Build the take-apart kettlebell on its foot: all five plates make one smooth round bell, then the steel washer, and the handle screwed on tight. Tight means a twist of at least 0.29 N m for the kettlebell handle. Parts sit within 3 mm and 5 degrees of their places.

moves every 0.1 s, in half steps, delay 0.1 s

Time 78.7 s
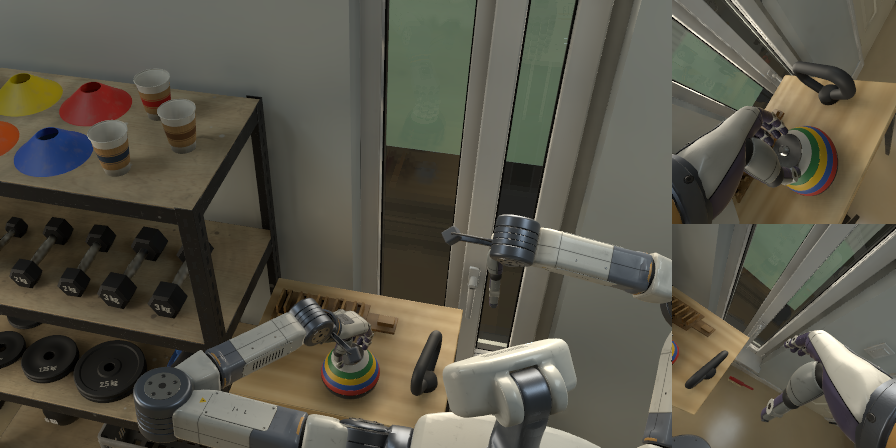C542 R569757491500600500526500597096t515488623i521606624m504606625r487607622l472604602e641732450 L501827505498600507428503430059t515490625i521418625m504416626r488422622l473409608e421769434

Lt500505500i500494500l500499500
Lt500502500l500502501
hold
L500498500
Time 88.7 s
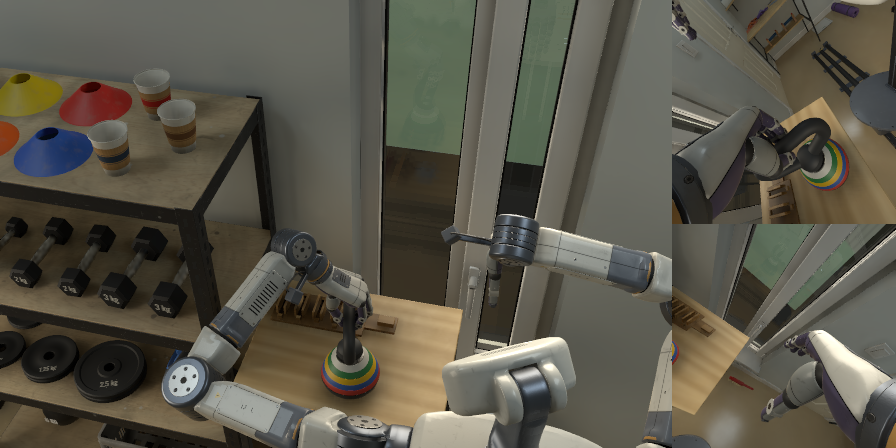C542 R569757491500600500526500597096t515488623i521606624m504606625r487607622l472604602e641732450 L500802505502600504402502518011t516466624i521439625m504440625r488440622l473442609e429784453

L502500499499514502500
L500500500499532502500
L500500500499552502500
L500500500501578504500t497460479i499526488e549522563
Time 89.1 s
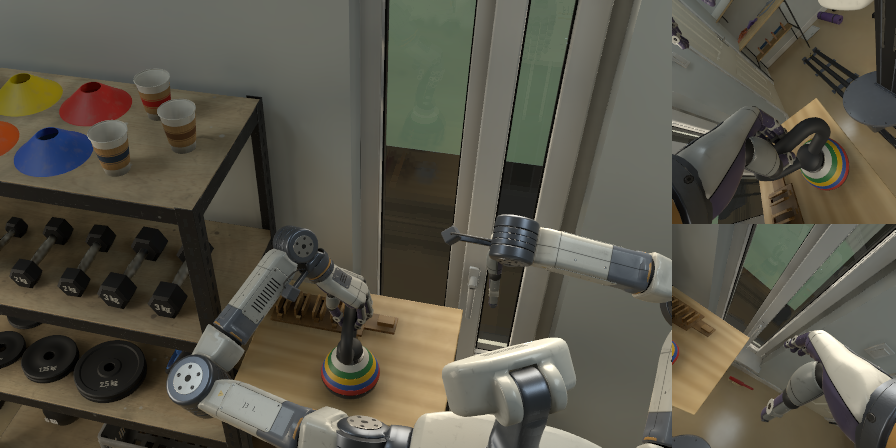C542 R569757491500600500526500597096t515488623i521606624m504606625r487607622l472604602e641732450 L500802505502600504407501537011t516466624i521440625m504441625r488441622l473442609e433787458

L501500502503594505500e552498568
L501498502501590504500e542476557
L503498503501576504500e532460544
L504498501501564504500e519440530
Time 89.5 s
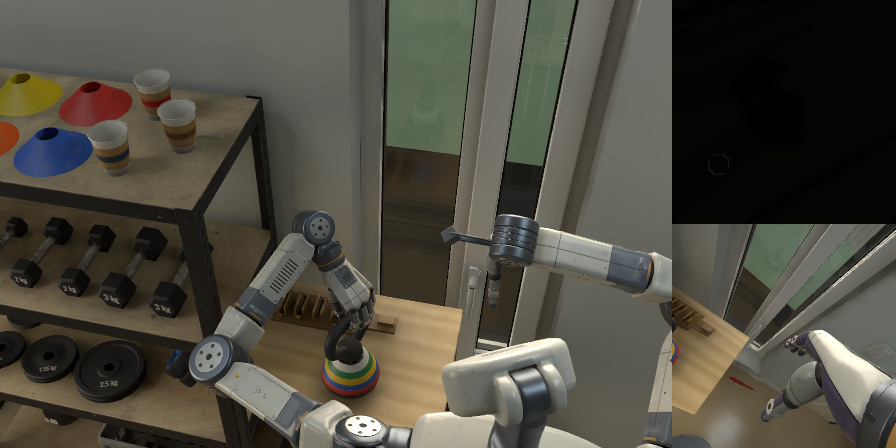C542 R569757491500600500526500597096t515488623i521606624m504606625r487607622l472604602e641732450 L499802506502600504442498581011t516466624i519439625m504441625r488441622l473443609e441784468

L506498502501562502500e514418525
Re500500500 L506498502501562502500e514406518
L506498502501562502500t496461479r500507497e519406515
L506498502501562504500e528410518
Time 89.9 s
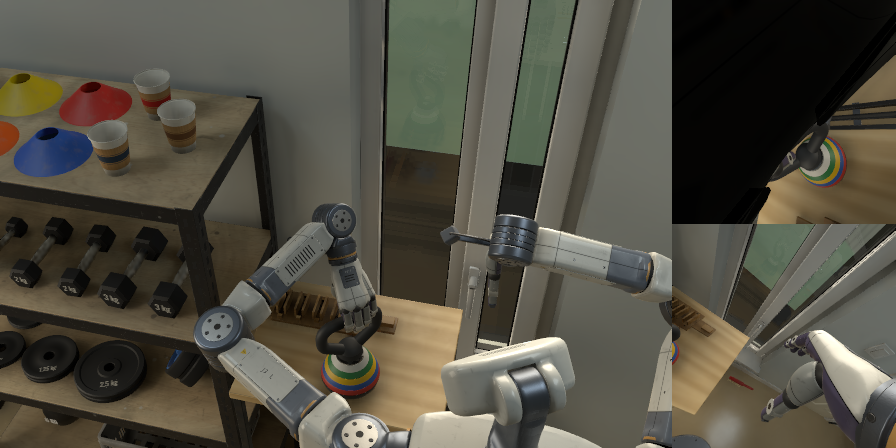C542 R569757491500600500526500597096t515488623i521606624m504606625r487607622l472604602e641732450 L499802506502600504474497597011t516466624i519440625m504441625r488442622l473443609e443772471

L506498502501562504500e531416515
L506496502501560502500e532428513
L504496499501540502500e521450506
L504496499499518502500
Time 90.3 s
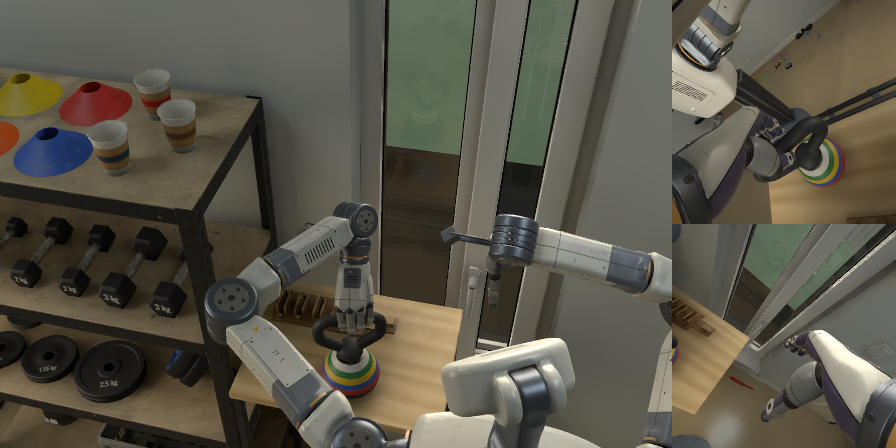C542 R569757491500600500526500597096t515488623i521606624m504606625r487607622l472604602e641732450 L499802506502600504516496599011t516466624i519440625m504441625r487442621l473443609e449754474

Li501526488l499501500
hold
hold
L504504499t496479492i500514495m501506497r501504499
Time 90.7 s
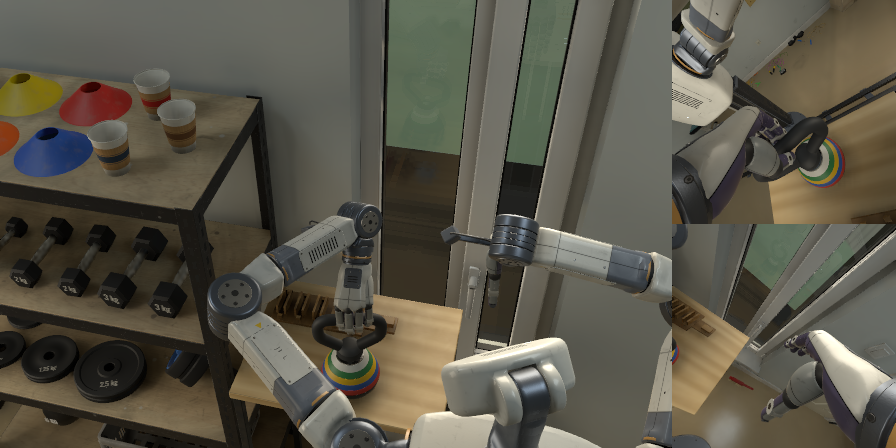C542 R569757491500600500526500597096t515488623i521606624m504606625r487607622l472604602e641732450 L499802506502600503518496598011t516466624i520439625m504441625r487442621l472443609e449753474

Lt500499500i499500500m500501500r500501500l501500500
L504502499t500502500i499498500m500498500r500498500l500498500
Lt500504500i499495500m500495500r500495500l499497500
Lt499510500i500489500m500488500r500488500l499488500
Lt498516500i501484500m500485500r500484500l500482500
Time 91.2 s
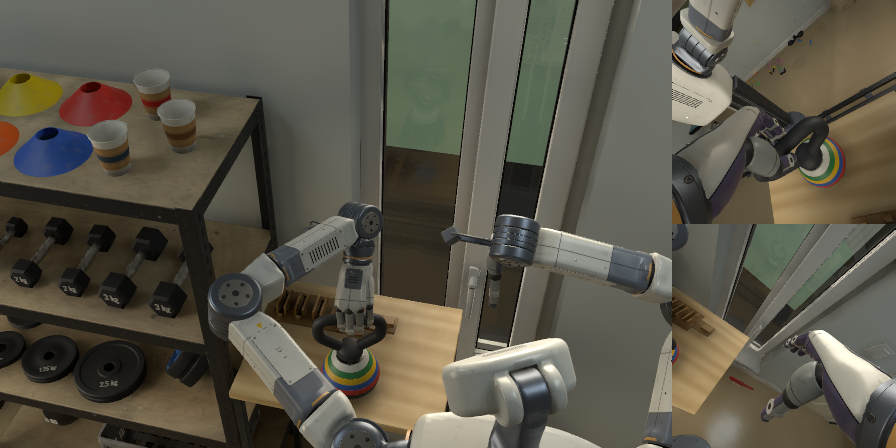C542 R569757491500600500526500597096t515488623i521606624m504606625r487607622l472604602e641732450 L500803506502600503518496598018t516470624i519436625m504438625r488438621l472441609e449753474

Lt499512500i502490500r500488500
Lt499506500r500493500l501490500
Lt500501500
Ll500498500
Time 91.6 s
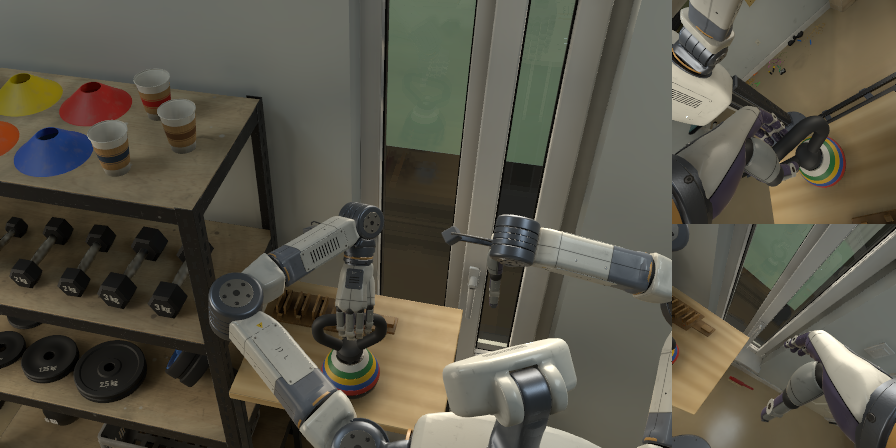C542 R569757491500600500526500597096t515488623i521606624m504606625r487607622l472604602e641732450 L500803506502600503518496598043t515483624i521424625m504424625r487424622l473423609e449754474

L502492501t500508500i500492500m500492500r500491500l500491500
L502476499e504474495
L507458498504502499500r500493500e505462491
L512446495511502497500e501462488
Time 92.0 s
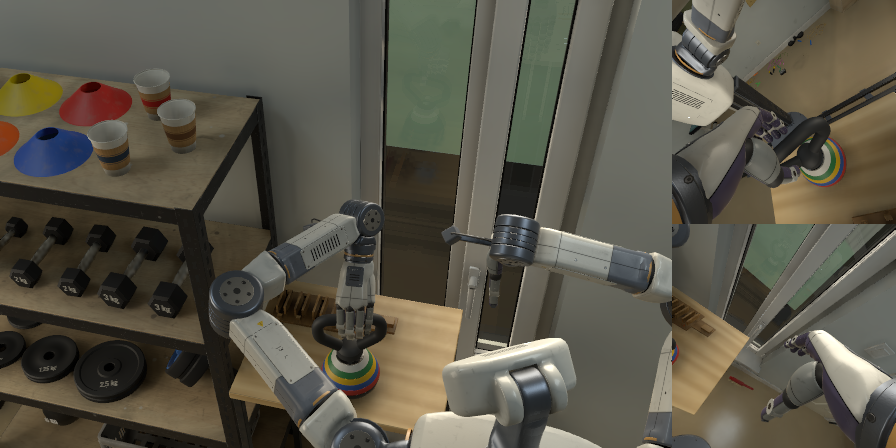C542 R569757491500600500526500597096t515488623i521606624m504606625r487607622l472604602e641732450 L500798506502600504518495598058t515490624i521417625m504417625r487416622l473414609e450749474

L519446493519504497500
L523450492526506495500
L525460490533508494500
L524472490533508492500
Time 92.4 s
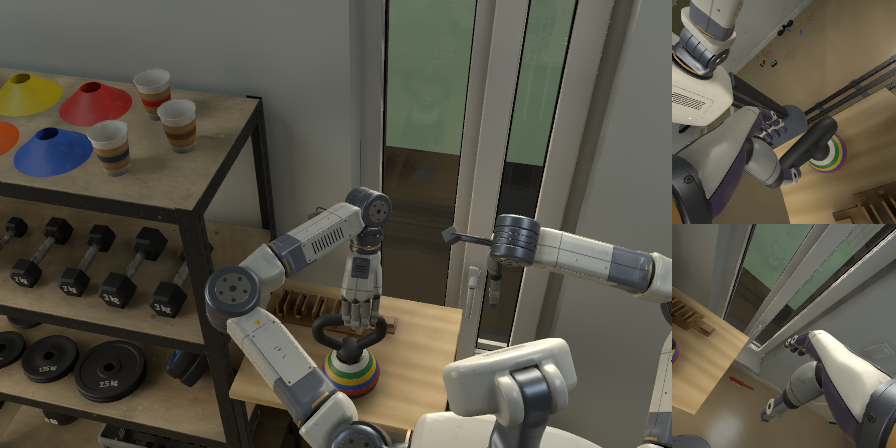C542 R569757491500600500526500597096t515488623i521606624m504606625r487607622l472604602e641732450 L505789505505598521521478595059t515491624i521416625m504416625r487416622l473414609e448745470

L519486491531508492500
L514496494529508493500
L507502496522506496500
L502502499
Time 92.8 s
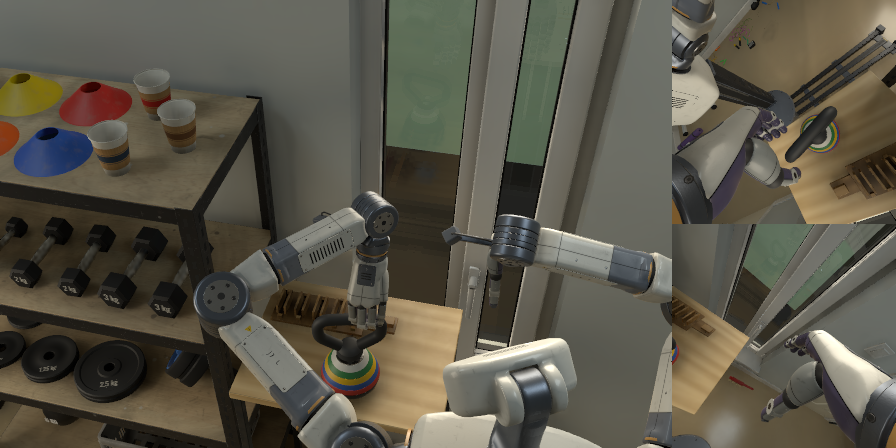C542 R569757491500600500526500597096t515488623i521606624m504606625r487607622l472604602e641732450 L508787504511591539525459588059t515491624i521416625m504416625r487416622l473414609e445745467

hold
L500500500500500500500
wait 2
Lt516492501i501490499m500495501r500499500
Lt543469494i503472494m500478502r499489500l499497499
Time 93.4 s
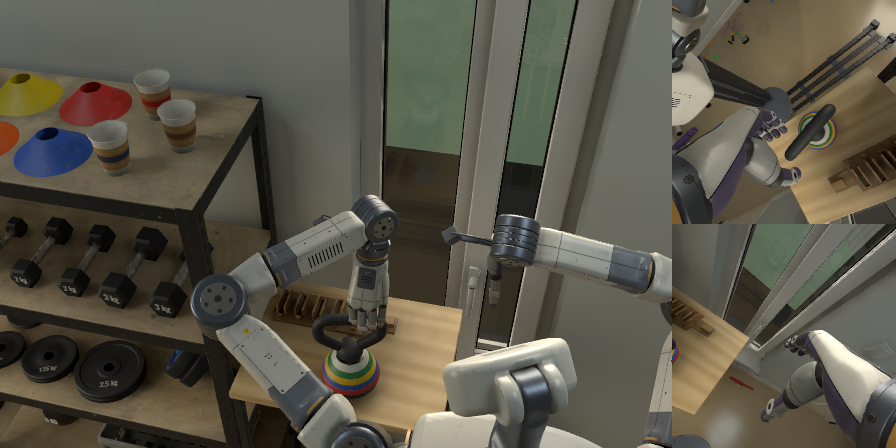C542 R569757491500600500526500597096t515488623i521606624m504606625r487607622l472604602e641732450 L508787504511591541525458587059t515491624i521416625m504416625r487416622l473414609e444745467

Lt554445478i504454484m500456496r498469496l496490497
Lt538429460i505453475m500441479r496450484l491475487
Lt500431455i503472482m501454477r496457481l489469479
Lt487456469i502489490r498477485
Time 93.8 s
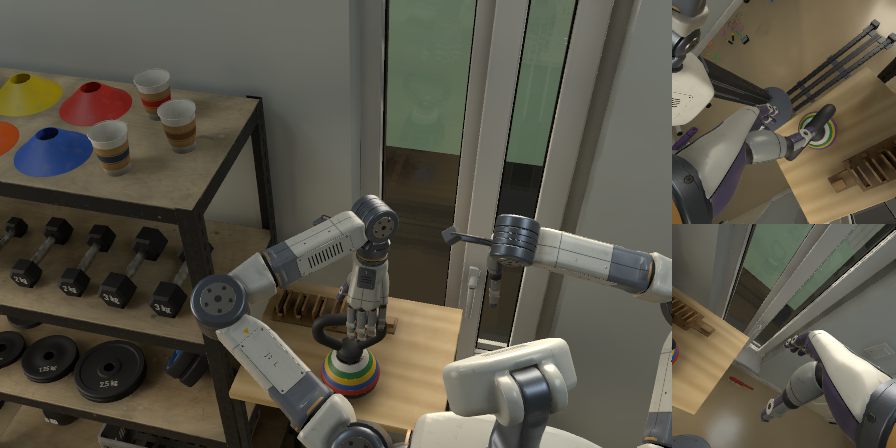C542 R569757491500600500526500597096t515488623i521606624m504606625r487607622l472604602e641732450 L508787504511591541525458587050t575429597i525366606m504363616r484375614l467397602e444745467

Lt487481487i501495495m500496496r499491492
Lt493497499i501501501m500509507r499496496l498495494
Lt495507509i502508508m500551522r501523514l500506505
Lt489514515i502521517m501596499r505578512l506544518
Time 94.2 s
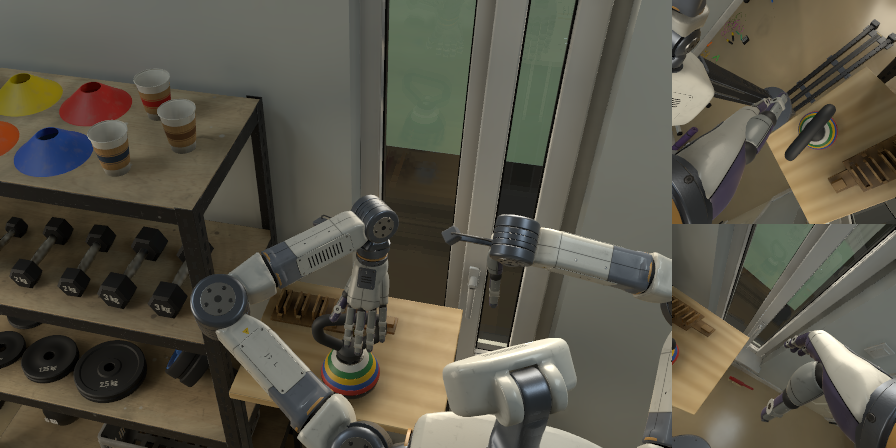C542 R569757491500600500526500597096t515488623i521606624m504606625r487607622l472604602e641732450 L508787504511591541525458587026t559399577i527360601m504356610r483359602l460379586e444745467

Lt481519516i502524517m501596458r507601474l515579498
Lt478516510i501520512m500560442r506574445l516574463
Lt485509504i500513506r503528445l518538451
Lt492502499m500502487
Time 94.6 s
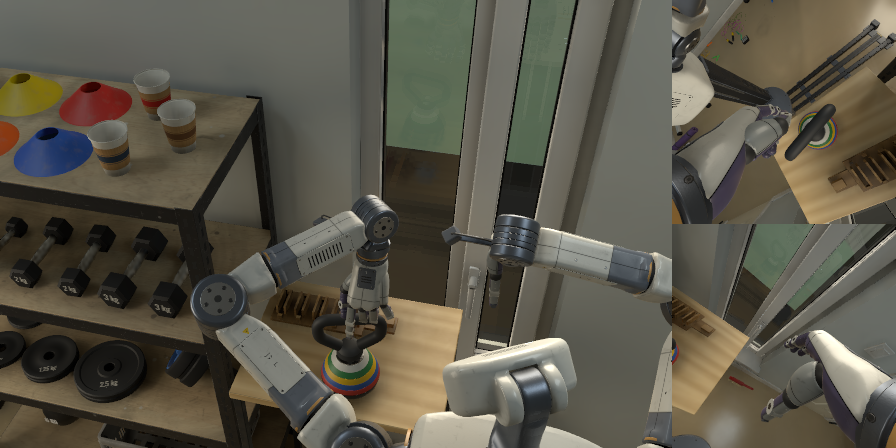C542 R569757491500600500526500597096t515488623i521606624m504606625r487607622l472604602e641732450 L508787504511591541525458587000t537418594i529386620m505460575r490463575l478461575e444745467

Lt499503501m500500493l499500490
L498504499m500499495l500500497e499494496
L489518501t501503501r500500499
L476532504
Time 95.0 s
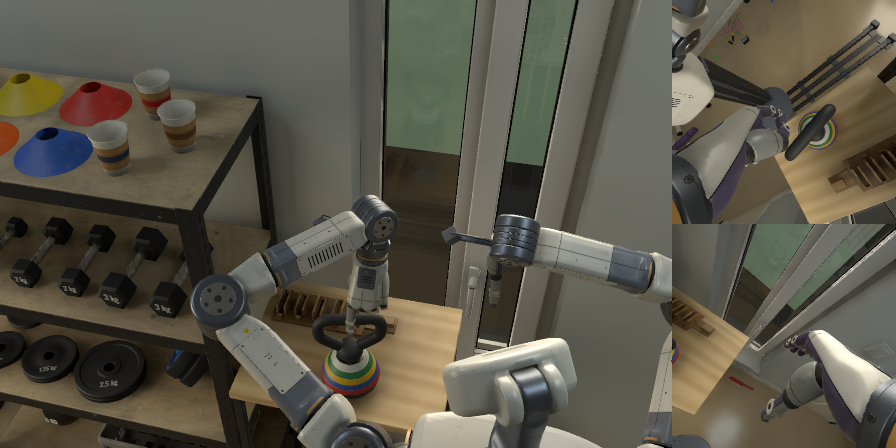C542 R569757491500600500526500597096t515488623i521606624m504606625r487607622l472604602e641732450 L508787504511591541525458587000t533421595i529390621m505460565r490462559l478463555e444745466

L462540510t499500500
L451536520t499500500
L450524532
L455510544
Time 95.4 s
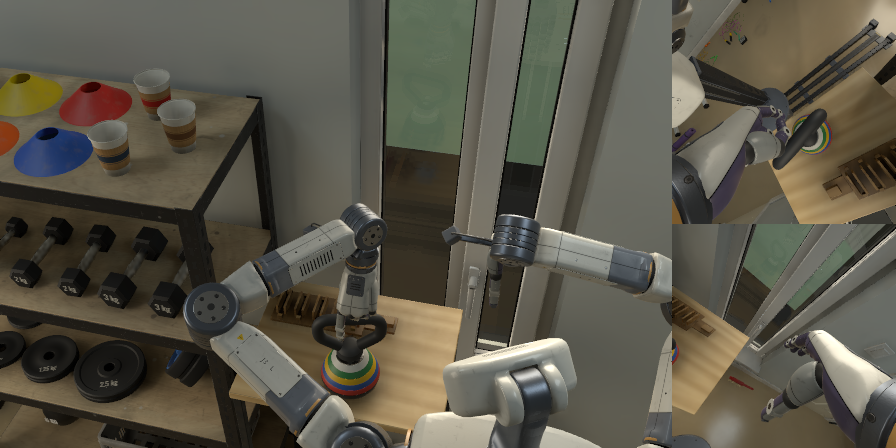C542 R569757491500600500526500597096t515488623i521606624m504606625r487607622l472604602e641732450 L500794507511591540525458587000t533422595i529390621m505460564r490462559l478463554e439750463

L468502556
L483500564e518490517
L501500571e533482530
L520500578
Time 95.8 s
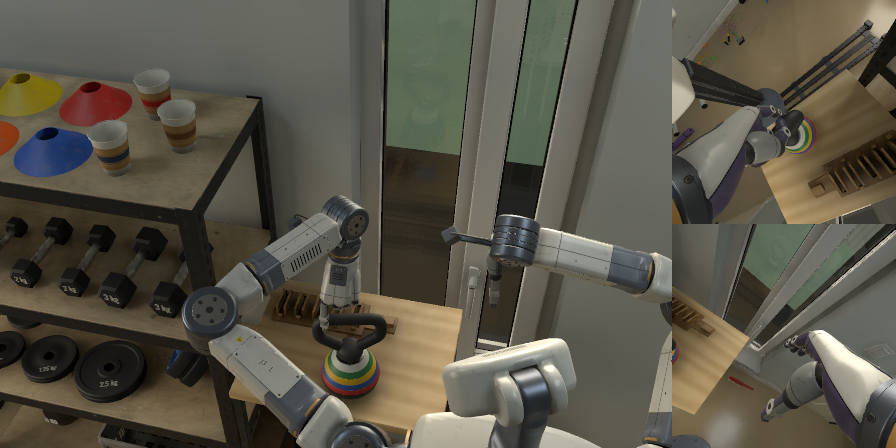C542 R569757491500600500526500597096t515488623i521606624m504606625r487607622l472604602e641732450 L495795518511591540525458588000t533422594i528387620m505460564r490462559l478463554e443749467

L551502572i501503501
L575500558i500504501
L593500525i500504502e567478543
L597500493
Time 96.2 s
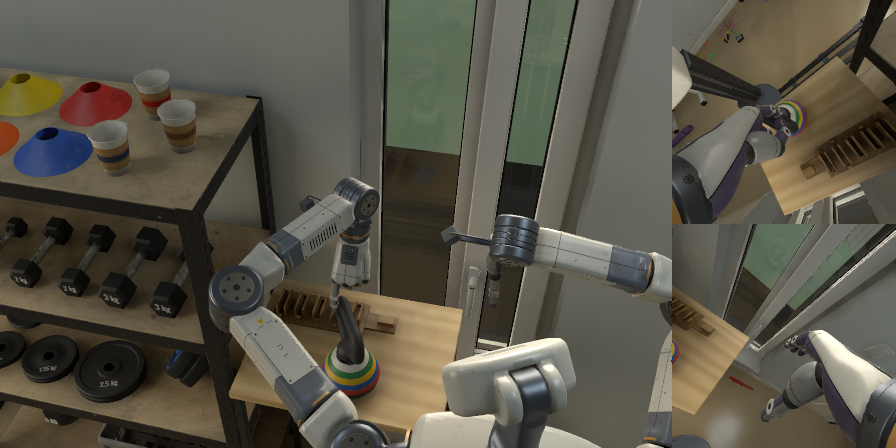C542 R569757491500600500526500597096t515488623i521606624m504606625r487607622l472604602e641732450 L505795531511591540525459588000t533422594i530390621m505460564r490462559l478463554e456746477

L585500455i499502501
L566500427
L529500408
L495500403i499499500e453498466
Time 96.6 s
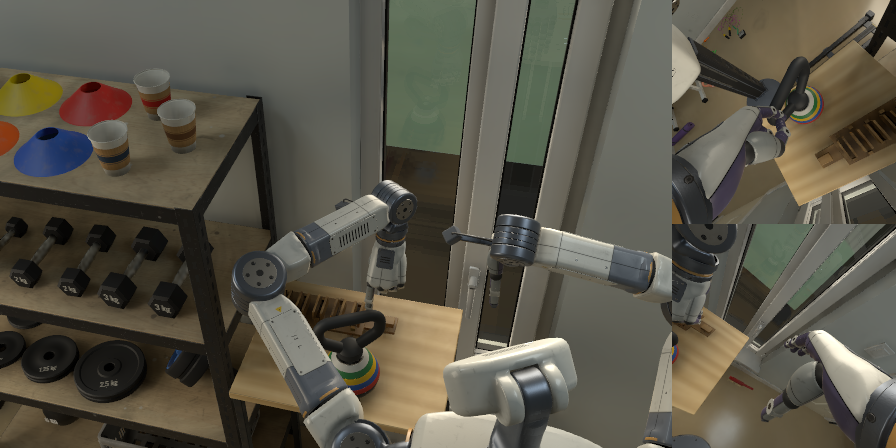C542 R569757491500600500526500597096t515488623i521606624m504606625r487607622l472604602e641732450 L521795521511591541525458587000t533422594i529393622m505460564r490462559l478463554e458744478

L456502411i499498499e432508452
L428502431i500497499e424518444
L408500466i500497499e423530442
L402500500i501496499e437532450
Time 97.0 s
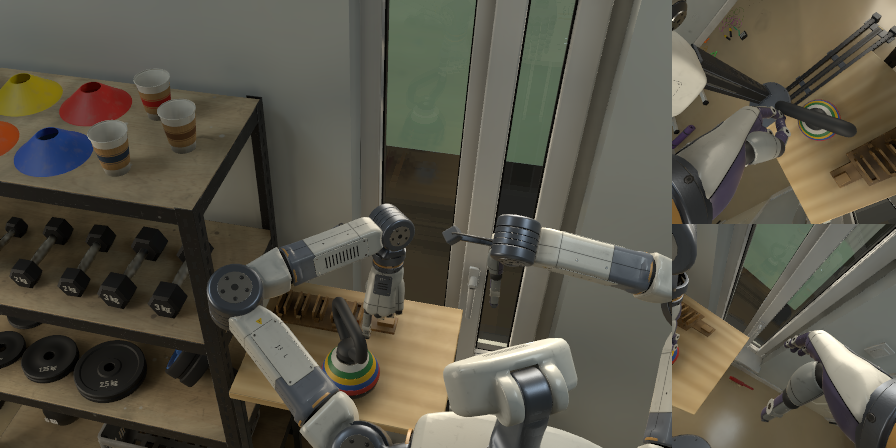C542 R569757491500600500526500597096t515488623i521606624m504606625r487607622l472604602e641732450 L512795506511590541525457587000t533422594i528392622m505460564r490462559l478463554e444747468

L413502538i501497499e463524469
L430502568
L463500589i501498499
L496500598
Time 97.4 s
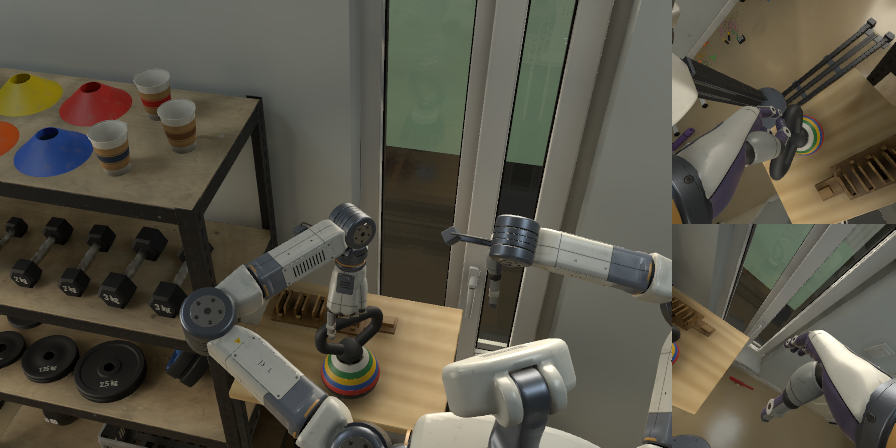C542 R569757491500600500526500597096t515488623i521606624m504606625r487607622l472604602e641732450 L495796514512591540524458587000t533422594i528388621m505460564r490462559l478463554e441751465

L535502591i501500500e564478555
L565502574i501502501e573476557
L588500541i501503501e571480551
L599500510i500503501e564484540
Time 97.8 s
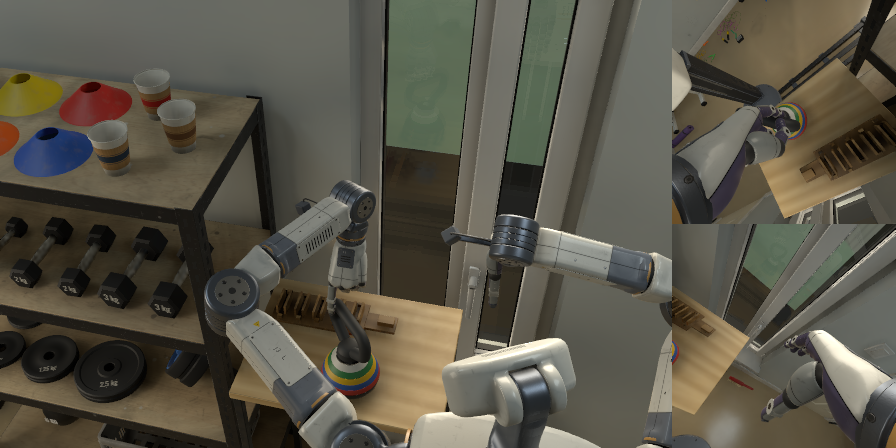C542 R569757491500600500526500597096t515488623i521606624m504606625r487607622l472604602e641732450 L503796530511591540525459588000t533422594i530386620m505460564r490462559l478463554e454747476

L593500471i499504501e540486521
L577500440i498504501e517488507
L545500413i498503501e487492488
L512500402i498502501e464496473
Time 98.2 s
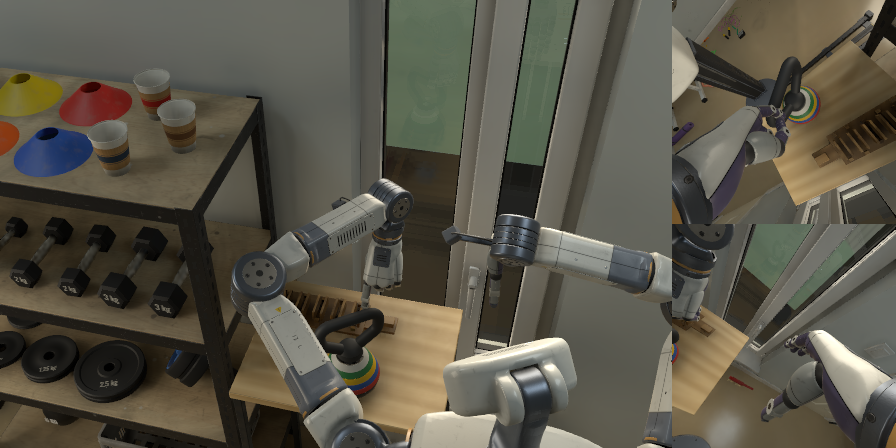C542 R569757491500600500526500597096t515488623i521606624m504606625r487607622l472604602e641732450 L520796524511591541525458587000t533422594i530391621m505460564r490462559l478463554e459744478

L471500407i498501500e441506459
L442500424i499500500
L416502452
L403502482
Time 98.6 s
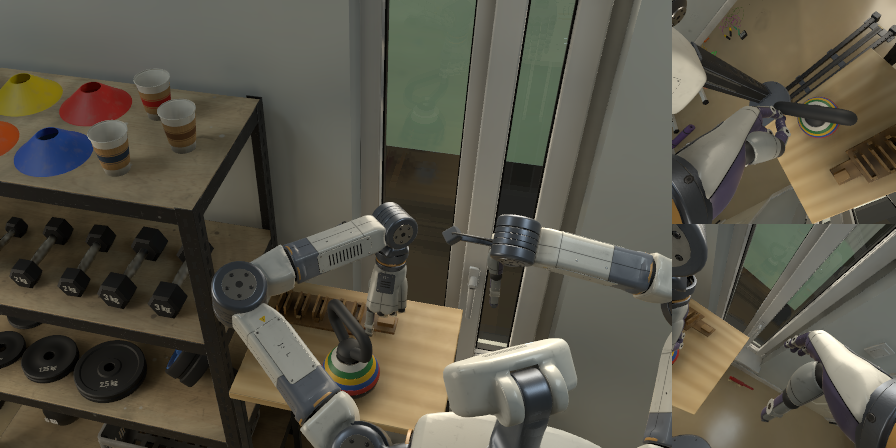C542 R569757491500600500526500597096t515488623i521606624m504606625r487607622l472604602e641732450 L514796507511590541525457587000t533422594i527394622m505460564r490462559l478463554e446747469

L411502515i501498499
L429500532i501497499e470516473
L459500530i501497499
L484500514i501499500
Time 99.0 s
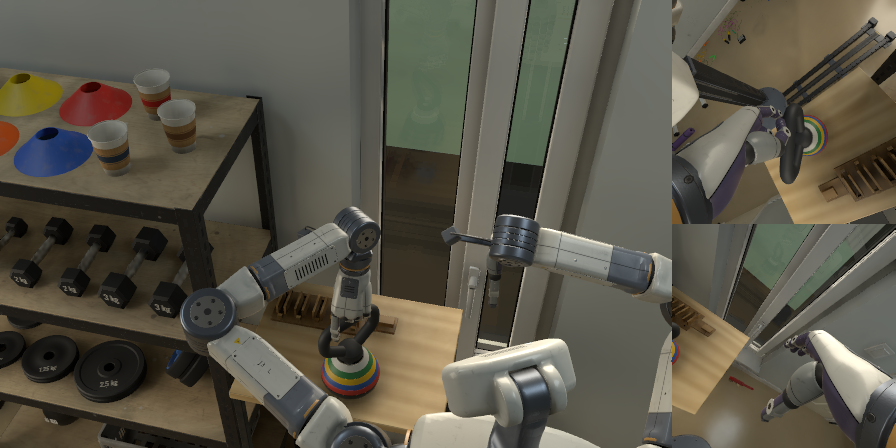C542 R569757491500600500526500597096t515488623i521606624m504606625r487607622l472604602e641732450 L497796509512591541524458587000t533422594i528392621m505460564r490462559l478463554e439751463

Li501499500
hold
hold
L494500513
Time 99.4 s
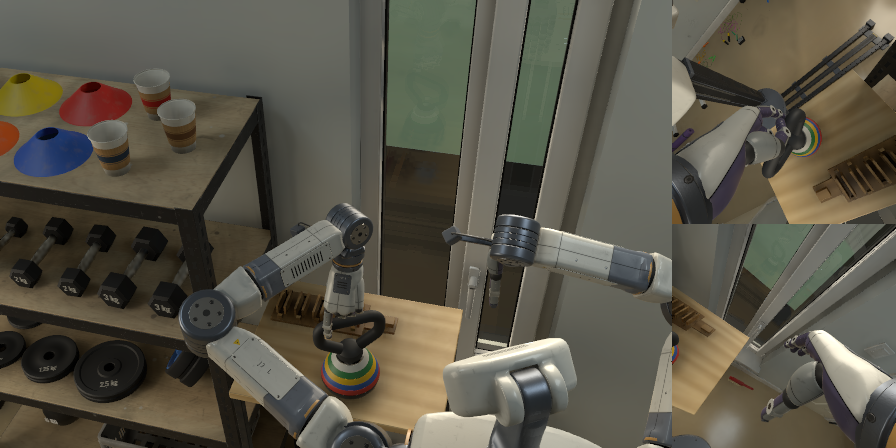C542 R569757491500600500526500597096t515488623i521606624m504606625r487607622l472604602e641732450 L497796510511591540525458587000t533422594i529390621m505460564r490462559l478463554e439751463

L488500530
L488500553
L495500571
L519502582i501503501e550482545
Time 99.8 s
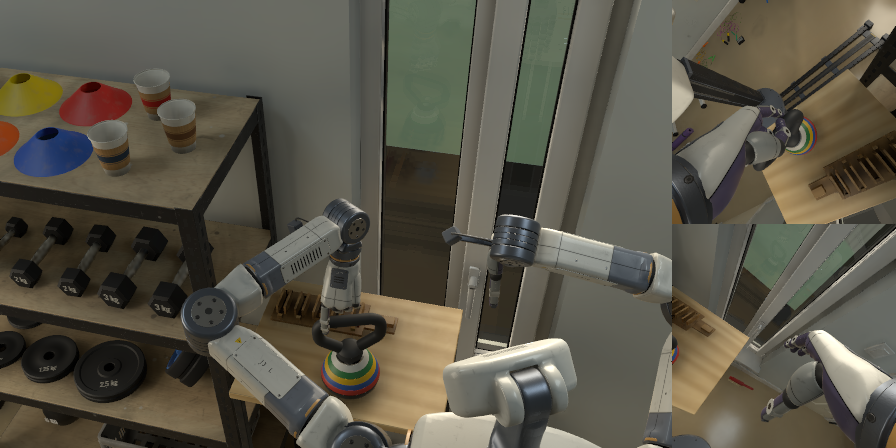C542 R569757491500600500526500597096t515488623i521606624m504606625r487607622l472604602e641732450 L495796517511591540525458587000t533422594i529388620m505460564r490462559l478463554e442751466

L546502581e564476553
L575500560i500504501e572478555
L592498534e570482548
L597500495i499503501e555486534
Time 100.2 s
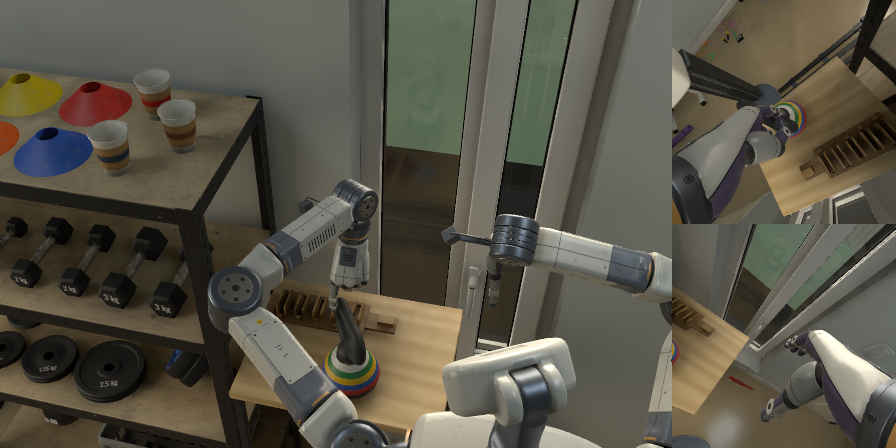C542 R569757491500600500526500597096t515488623i521606624m504606625r487607622l472604602e641731450 L505796531511591540525459588000t533422594i530390621m505460564r490462559l478463554e455747477

L587500462i499502501e535486518
L565502431i498502501e504490499
L539500411i498501501e483496487
L501500405i498499500e457500469
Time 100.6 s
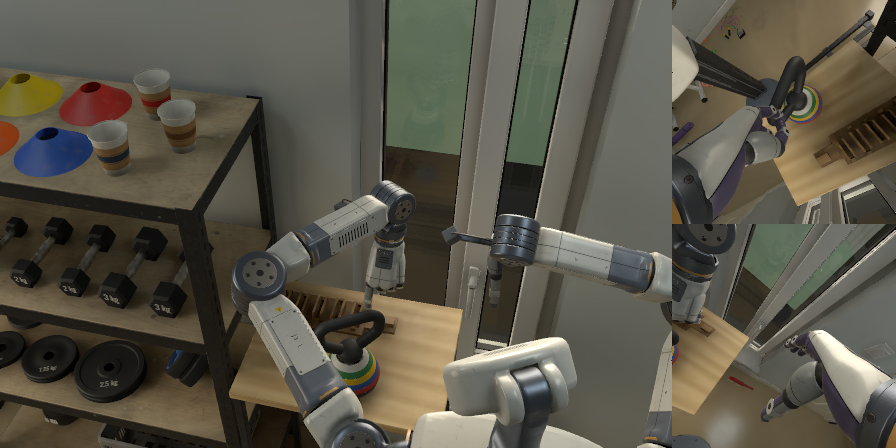C542 R569757491500600500526500597096t515488623i521606624m504606625r487607622l472604602e641732450 L520796522511591541525458587000t533422594i529394622m505460564r490462559l478463554e458745478

L467500410i499498500e439510458
L435502428i500497499e425518446
L415502456i501497499e423526442
L405500493
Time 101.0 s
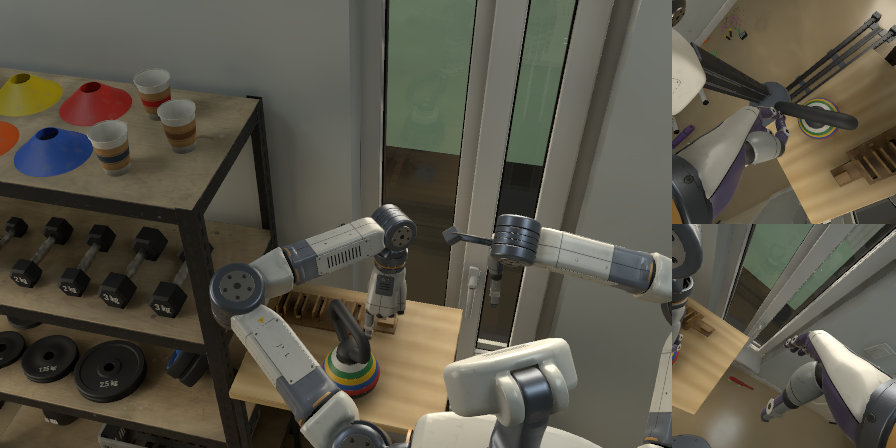C542 R569757491500600500526500597096t515488623i521606624m504606625r487607622l472604602e641732450 L513796506511590541525457587000t533422594i527393623m505460564r490462559l478463554e445748469

L408500525i502497499
L426500557i502497498
L449502579
L485502593i502499499e536486535
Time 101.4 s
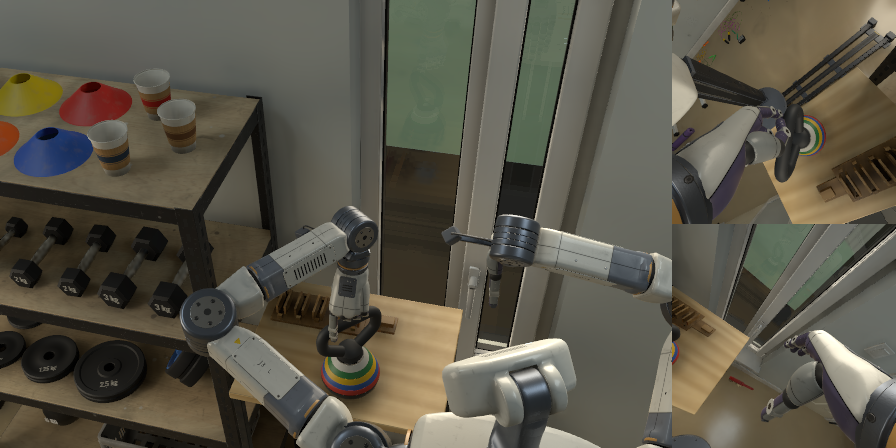C542 R569757491500600500526500597096t515488623i521606624m504606625r487607622l472604602e641732450 L496796512512591540524458587000t533422594i528389621m505460564r490462559l478463554e440752465

L517500596e555478548
L553500581i501500500e570476556
L575500558e574480555
L591500523e565484545
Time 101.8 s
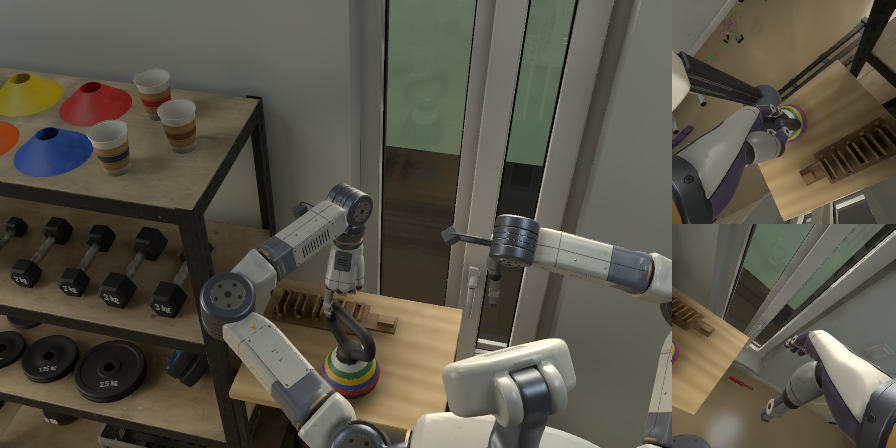C542 R569757491500600500526500597096t515488623i521606624m504606625r487607622l472604602e641732450 L501797529511591540525459588000t533422594i531387620m505460564r490462559l478463554e452748475

L596500491i499502501e552486531
L585500455e529486514
L565500429i498502501
L531500411i498502501
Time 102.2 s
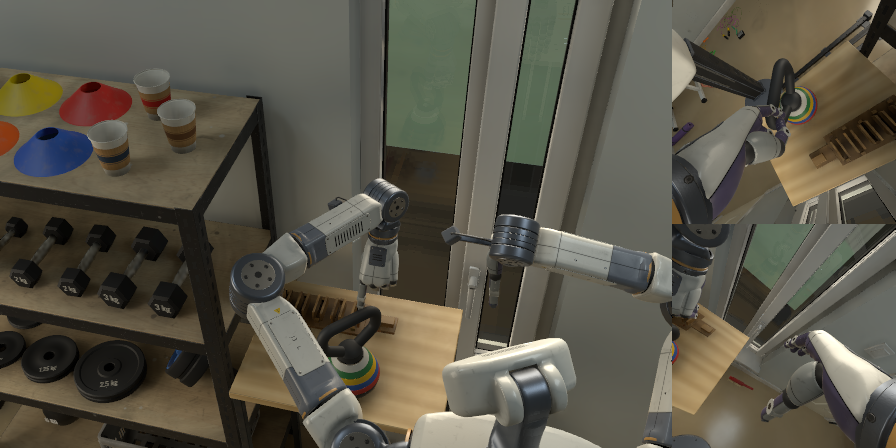C542 R569757491500600500526500597096t515488623i521606624m504606625r487607622l472604602e641732450 L518797526511591540525458587000t533422594i530389620m505460564r490462559l478463554e459745479

L497502404i498502501
L459500414e435510455
L432500430e426514445
L418500459i500498500
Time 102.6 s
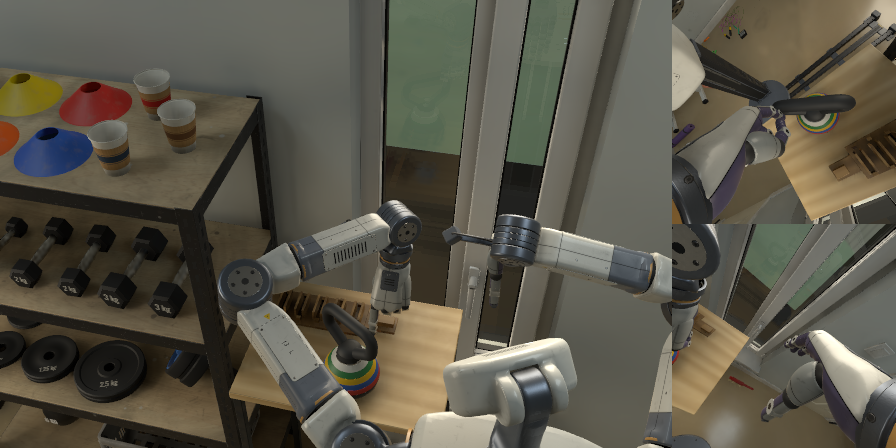C542 R569757491500600500526500597096t515488623i521606624m504606625r487607622l472604602e641732450 L516797509511590541525457587000t533422594i528393622m505460564r490462559l478463554e448747471

L419502486
L434502507i501498499
L450502517i502498499
L463500521i502498499
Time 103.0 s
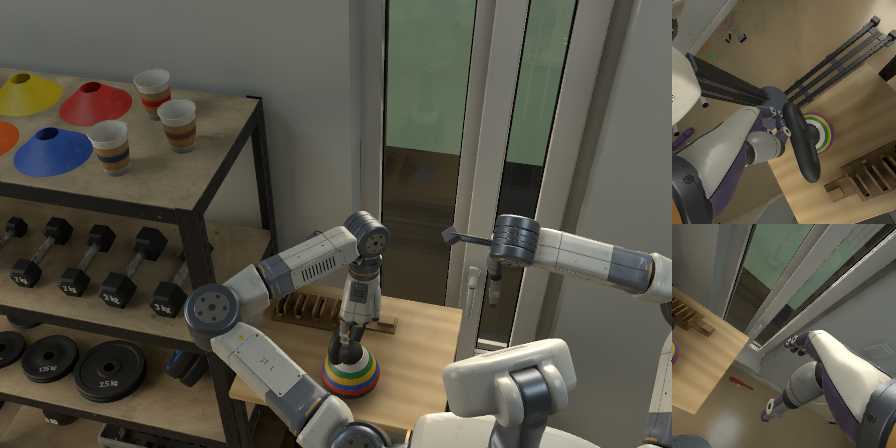C542 R569757491500600500526500597096t515488623i521606624m504606625r487607622l472604602e641732450 L502797506512591541525458587000t533422594i527391622m505460564r490462559l478463554e440751464

L472500519
L479500517
L483500516i505500500
Li507501500
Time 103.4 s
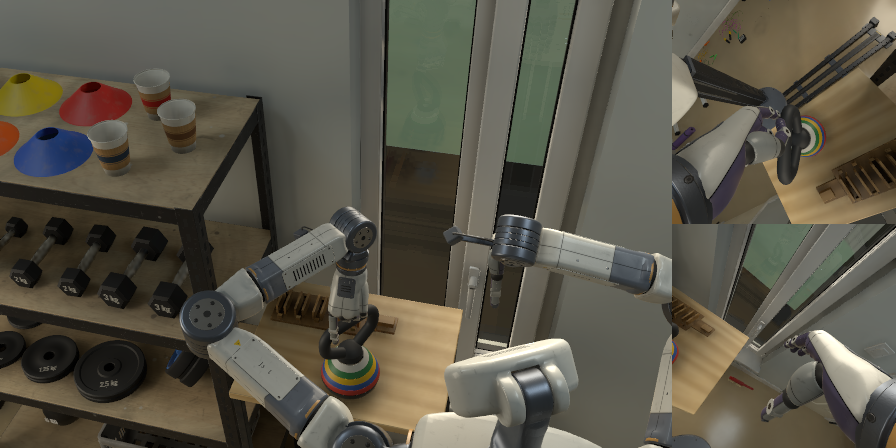C542 R570757491500600500526500597096t515488623i521606624m504606625r487607622l472604602e641732450 L498797509512591540524458588000t533422594i522387621m505460564r490462559l478463554e439753463

Li508502500
L492500506i510503501
Li510505502
Li511505502
